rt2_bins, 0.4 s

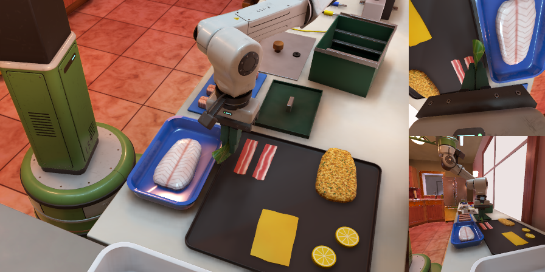R 474 -313 932, 0 0 -100, -95 30 0, 7. Base. Camera 497 -942 1559, -9 72 -69, 99 12 0

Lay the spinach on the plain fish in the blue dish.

0 63 126 123 128 128 136 234 128 128 128
